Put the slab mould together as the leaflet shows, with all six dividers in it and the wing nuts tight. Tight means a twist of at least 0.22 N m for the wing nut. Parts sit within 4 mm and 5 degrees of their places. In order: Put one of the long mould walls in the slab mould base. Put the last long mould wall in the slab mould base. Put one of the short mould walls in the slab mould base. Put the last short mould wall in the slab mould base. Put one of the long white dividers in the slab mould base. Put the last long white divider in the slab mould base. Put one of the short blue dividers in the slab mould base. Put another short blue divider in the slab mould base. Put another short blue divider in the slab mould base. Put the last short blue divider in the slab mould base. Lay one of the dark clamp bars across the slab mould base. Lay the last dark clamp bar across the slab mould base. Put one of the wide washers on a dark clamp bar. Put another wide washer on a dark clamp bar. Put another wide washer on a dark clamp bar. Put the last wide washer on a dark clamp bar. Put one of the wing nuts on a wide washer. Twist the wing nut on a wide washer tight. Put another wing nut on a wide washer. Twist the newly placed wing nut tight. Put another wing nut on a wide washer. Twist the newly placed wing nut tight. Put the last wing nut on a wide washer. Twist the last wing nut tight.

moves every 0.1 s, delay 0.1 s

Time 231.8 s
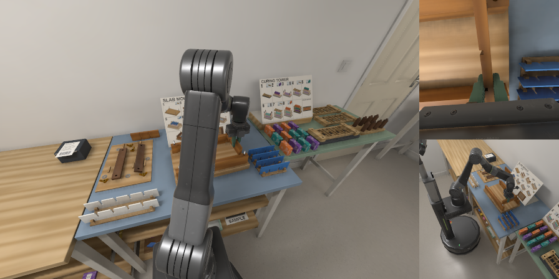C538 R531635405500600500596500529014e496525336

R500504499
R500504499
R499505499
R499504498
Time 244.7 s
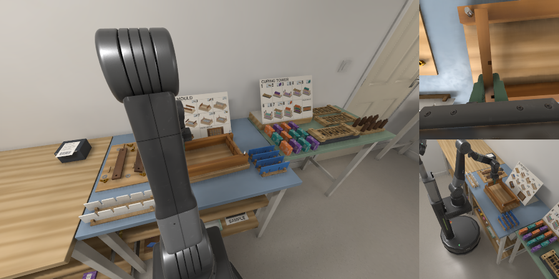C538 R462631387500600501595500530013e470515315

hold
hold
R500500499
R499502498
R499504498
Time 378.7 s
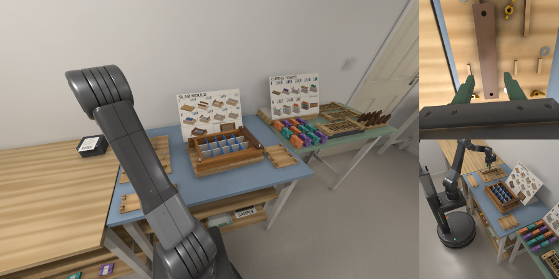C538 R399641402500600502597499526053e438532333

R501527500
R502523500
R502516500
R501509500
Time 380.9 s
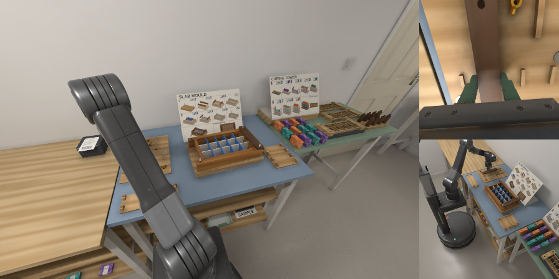C538 R400653402504600503597496525039e433538337

R511457499
R522455499
R532458498499499501500
R541467497
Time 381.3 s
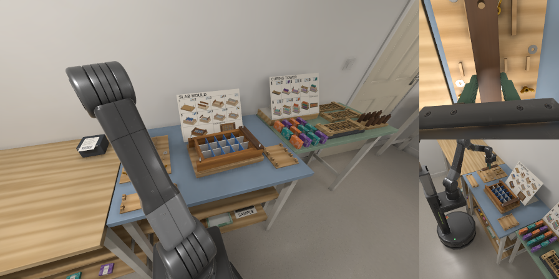C538 R406635402503600503597496526039e441530331

R548476497
R553486497500499500500
R555492497
R554496497499499500500
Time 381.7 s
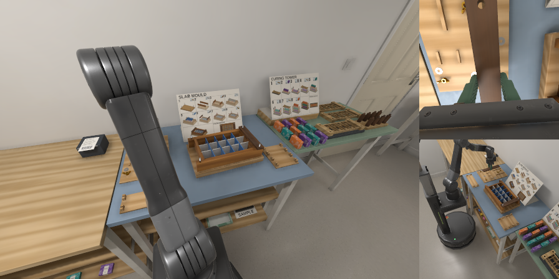C538 R428626401502600502596497527039e454522325

R554498496499499500500
R555500496499499500500
R555500496500499500500
R555500497500499500500
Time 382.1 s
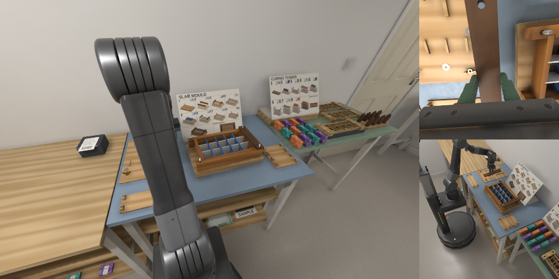C538 R452626399501600501596499529039e464518322

R554500497500499500500
R548503497499499500500
R540504497
R527506498
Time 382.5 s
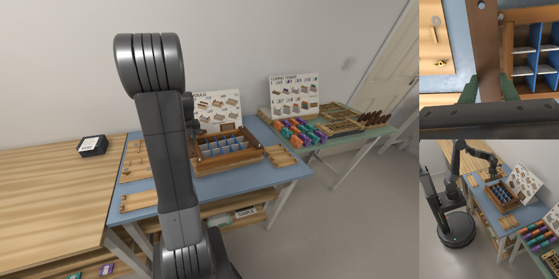C538 R474627398500600500595500530039e473517321

R515506499
R506504499
R501501499500499500500
hold
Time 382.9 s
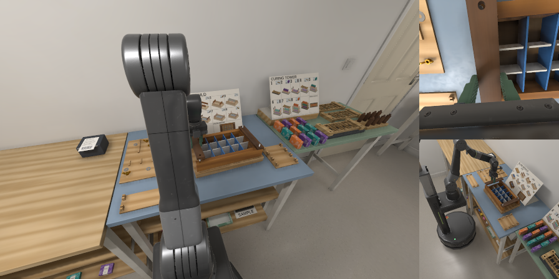C538 R480629398500600500595500531039e475517322

R500500499500500500500
hold
R499500499
R498502499501501500500
R498503499
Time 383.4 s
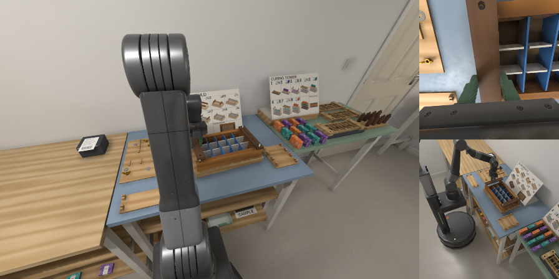C538 R480629398500600500595500531039e475517322

R500504499
R500505499
R500505499
R500504499
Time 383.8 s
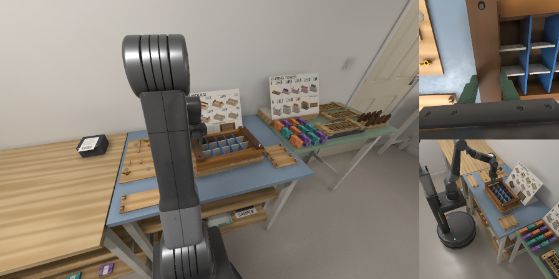C538 R479632398500600501595500530039e475518323

R500504499
R500505499
R500505499
R500505499
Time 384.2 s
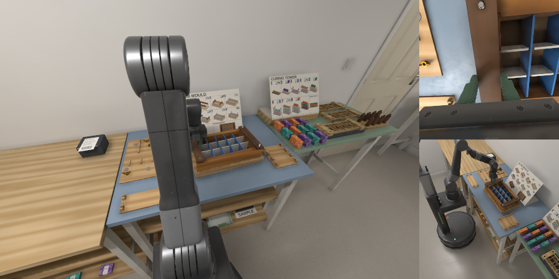C538 R479634398500600501595500530039e475518324

R500505499
R500505499
R500504499
hold
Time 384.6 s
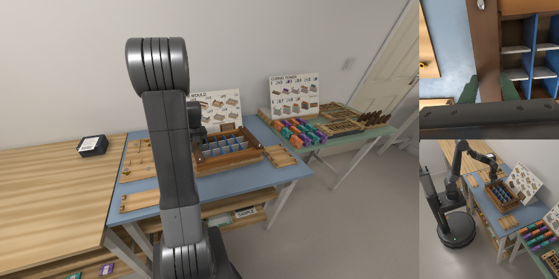C538 R479636398500600502595499530039e474519326

R500499499500500500500
hold
hold
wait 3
R500500499499500500517
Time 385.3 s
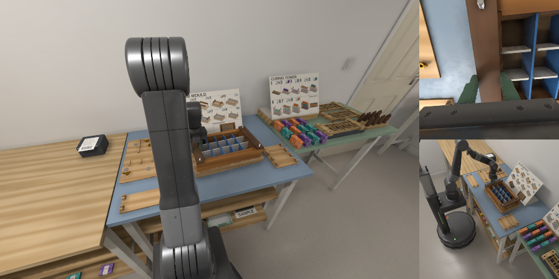C538 R479636398500600502595500530039e474519325

hold
R500500499
hold
hold
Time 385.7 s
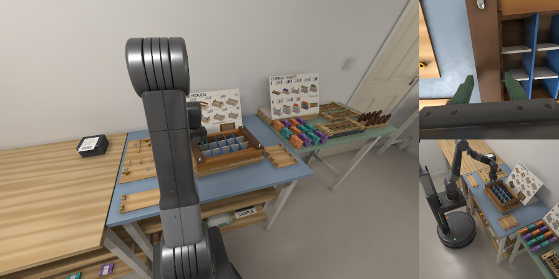C538 R479637398500600501595500530056e474519326

R500493499
R498484498500499500474
R485483496500500500500
R467488493
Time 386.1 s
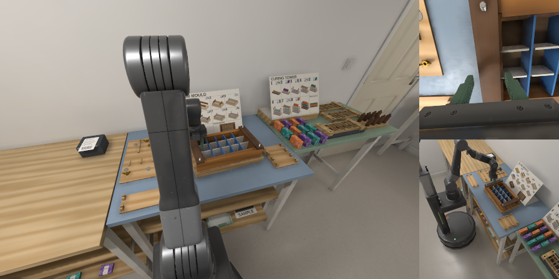C538 R478632398500600501595500531056e475518324

R454493490500501500500
R448496489500501500500
R446497489500501500500
R446498489499502501500
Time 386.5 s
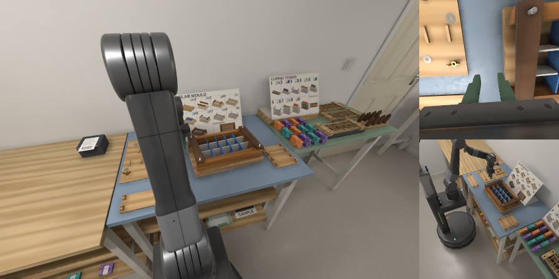C538 R458630394501600501596499529030e469517319

R447501489
R447504489500501501500
R448509489500501500500
R450515490500501500500
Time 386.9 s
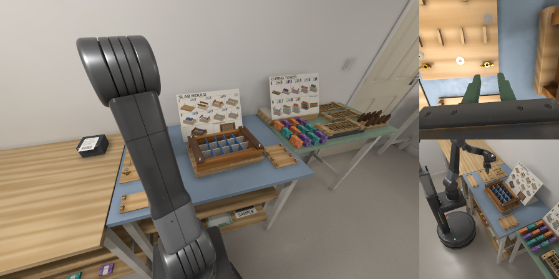C538 R431632389501600500596499527030e458519319

R458524492500501501500
R468531493
R481529496500501501500
R493523498
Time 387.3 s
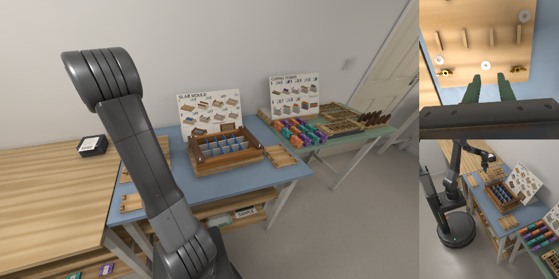C538 R417642386501600500597499526030e449523323

R499513499
R501504499
hold
hold
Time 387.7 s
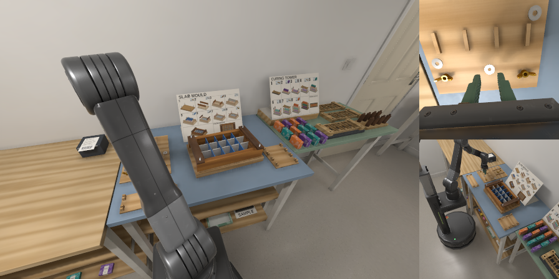C538 R416647386500600500597500525030e446525326

R501505500
R501512500
R501517500
R501518499
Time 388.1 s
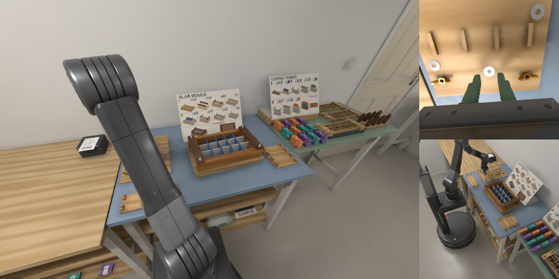C538 R416652386500600500597500525030e444527328

R501515499
R501510499
R501507499
R501505499
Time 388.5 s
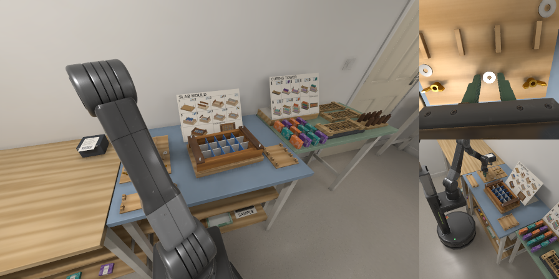C538 R416657386500600500597500525030e442529330

R501502499
hold
hold
R501501499500500500497
R501501499500500500496
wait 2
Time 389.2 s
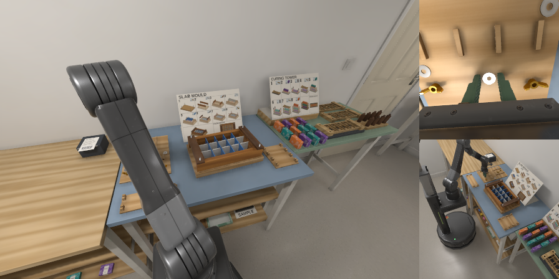C538 R416658386500600500597500525030e442529331

hold
R501501499500500500497
hold
R501501500500500500497
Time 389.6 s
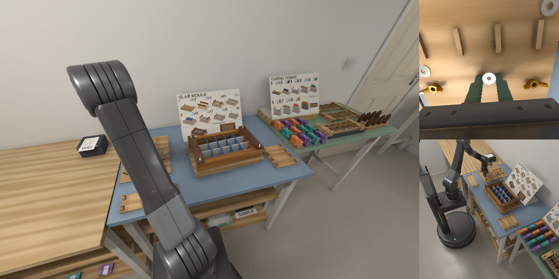C538 R416658386500600500597500525023e442529331

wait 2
R501494500
R501486500
R502477499
R503472498
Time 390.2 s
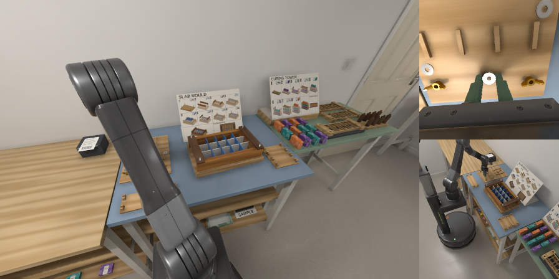C538 R416654386500600500597500525023e443528330

R506469498
R510468499
R514469499
R518471498
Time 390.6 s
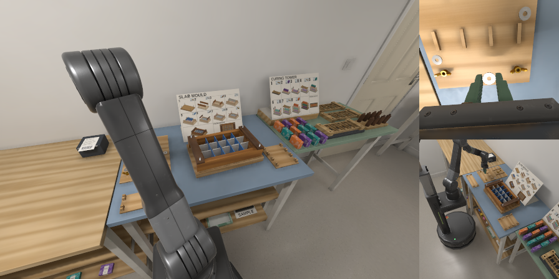C538 R419641386500600500597500526023e449523323

R522475497
R525479496
R528483496
R531486496
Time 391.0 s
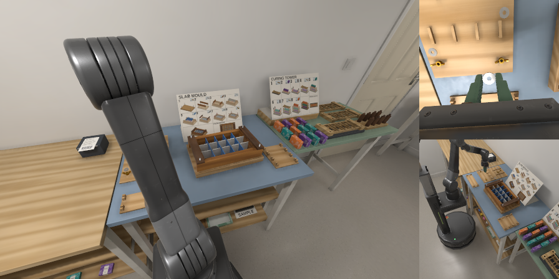C538 R429630385500600500597500526023e458518316

R532490497
R533493497
R533496496
R533498496
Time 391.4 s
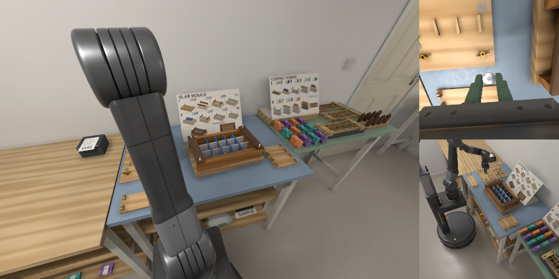C538 R443626384500600500597500525023e465515311

R534499496
R534499496
R533499497
R533500497
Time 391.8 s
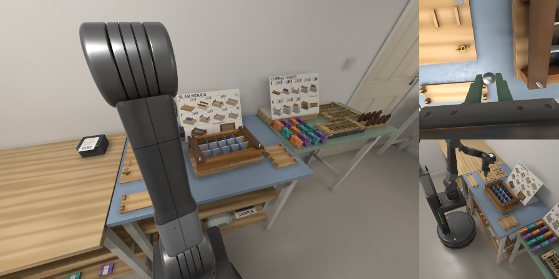C538 R460626382499600500597500525023e472513308

R533501496
R533501496
R533501496
R532502497
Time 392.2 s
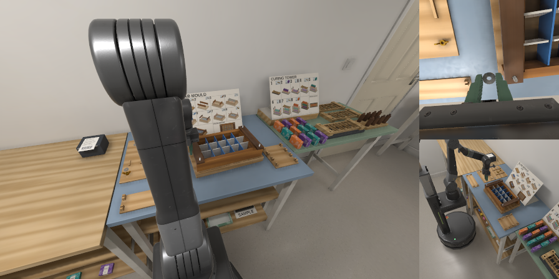C538 R473626380499600500597501525023e475513306

R529503497
R524504497
R515505498
R507506499
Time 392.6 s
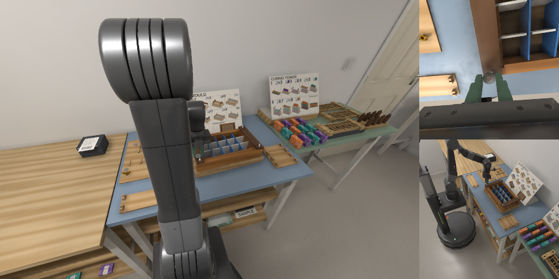C538 R485628379500600500597500525023e478513307

R503504499
hold
hold
hold
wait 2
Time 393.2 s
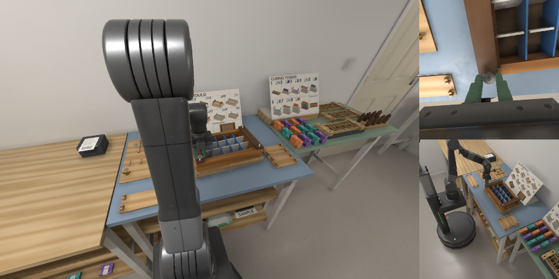C538 R486630379500600500597500525023e478513308

R499500500
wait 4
R499500500
R499502500
R499504499
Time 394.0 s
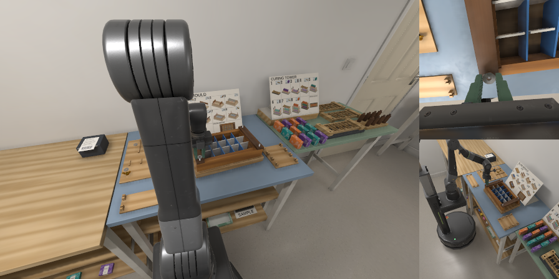C538 R485630380500600500597500525023e478513308

R500505499
R500505499
R500506499
R500500500
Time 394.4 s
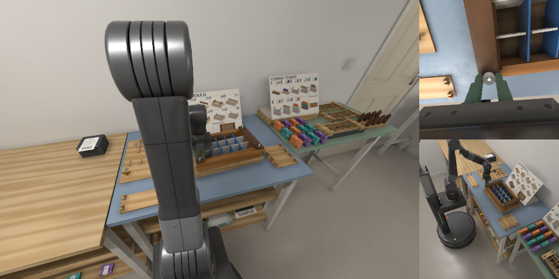C538 R485632380500600500597500525023e478513310

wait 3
R500499499
hold
hold
R499497499
R499492499
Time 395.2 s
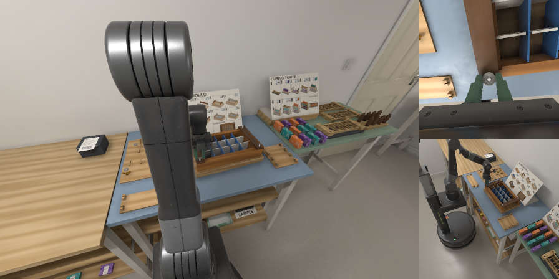C538 R485631379500600500597500525023e478513309

R500492499
hold
R500499500500500500497
hold
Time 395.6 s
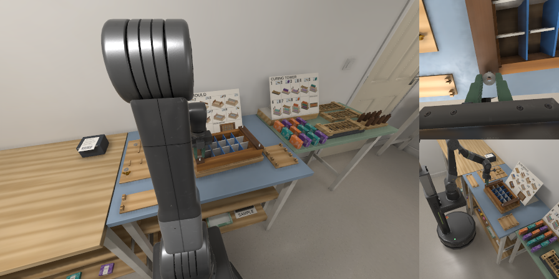C538 R485629379500600500597500525023e478513307

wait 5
R499496502
R498492505
R495493513
R493498519
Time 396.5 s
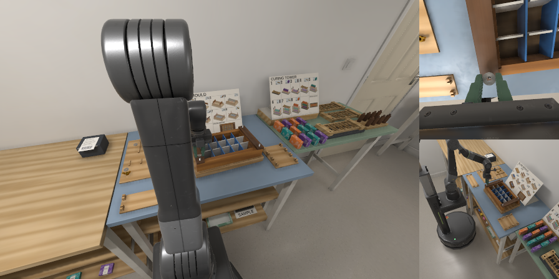C538 R485627381500600500597500525023e478513307

R494504520
R495508516
R497508508
R499507502
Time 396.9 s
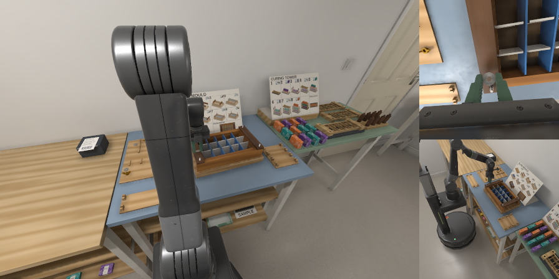C538 R482629389500600500597500525023e477515315

hold
R500501499
hold
hold
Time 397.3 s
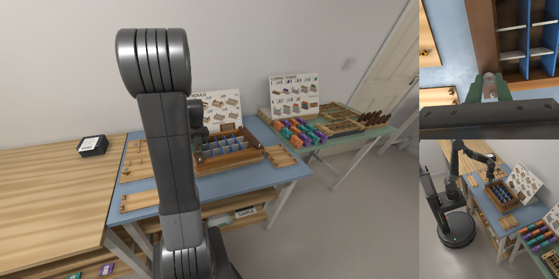C538 R482631389500600500597500525023e476515317

hold
R500502499
R500504499
R500505499
R500505499
R500505500
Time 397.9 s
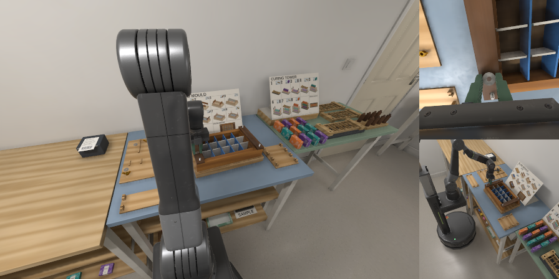C538 R482632389500600500597500525023e476516318

R500504500
hold
hold
hold
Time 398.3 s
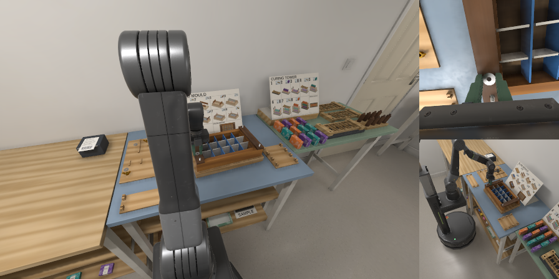C538 R482634390500600500597500525022e476516319

R500500499500500500508
hold
hold
hold
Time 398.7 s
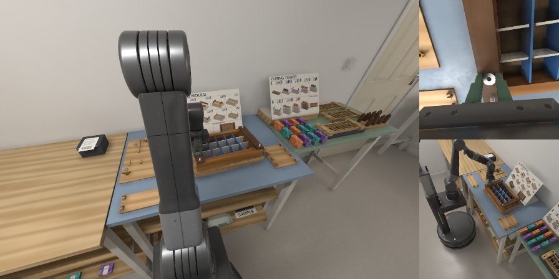C538 R482634390500600500597500525022e476516319

hold
R500499499
R500497499
R500491499
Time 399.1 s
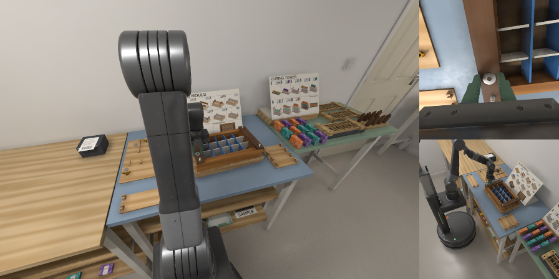C538 R482634389500600500597500525030e476516319

R500485499
R500479499
R500479499
R500484499
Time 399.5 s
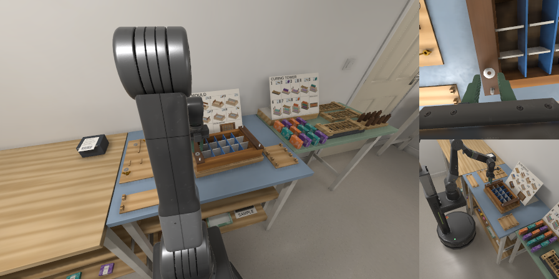C538 R482627389500600500597500525030e477515315

R500490500
hold
hold
R500499499
R500499499
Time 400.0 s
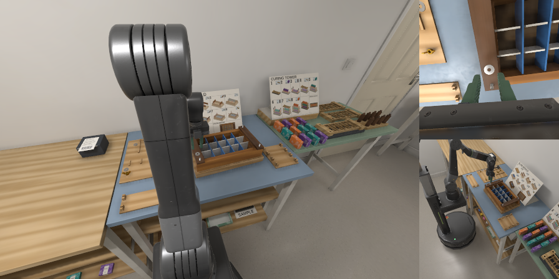C538 R482623389500600500597500525030e477514312

R500502499
R500508499
R500514500
R500519500
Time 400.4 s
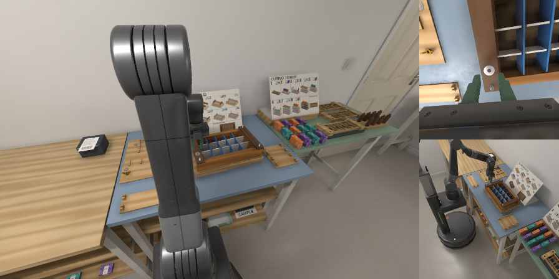C538 R482626389500600500597500525030e477514313

R500518499
R500513499
R500509499
R500506499
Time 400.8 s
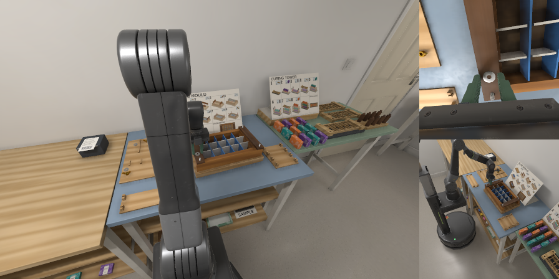C538 R482633389500600500597500525030e476516318

R500504499
hold
hold
R500501499500500500497
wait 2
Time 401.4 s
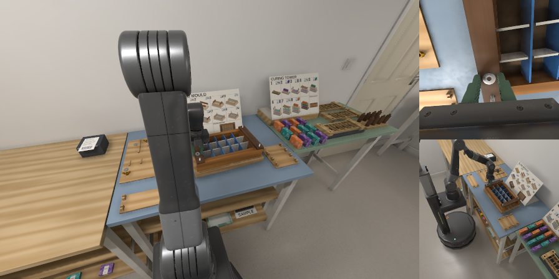C538 R482634390500600500597500525030e476516319

R500501499500500500496
hold
R500501499500500500497
hold
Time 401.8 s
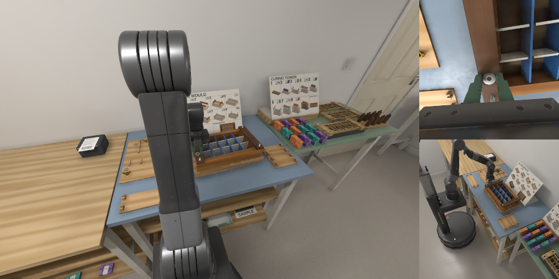C538 R482634390500600500597500525023e476516319

R500501499500500500497
hold
hold
R500501499500500500496
R500501499500500500509
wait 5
R500495499500500500507
R500488498
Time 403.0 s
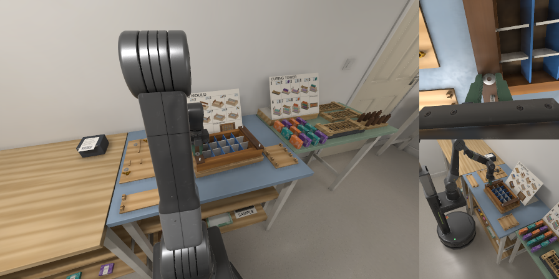C538 R482634389500600500597500525023e476516318

R503484491
R506485483
R507491479
R506498479
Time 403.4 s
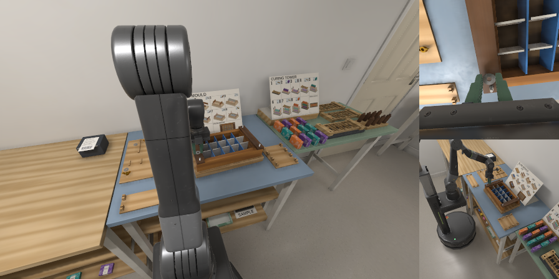C538 R483629386500600500597500525023e477514312

R505503485
R503504492
R501503497
hold
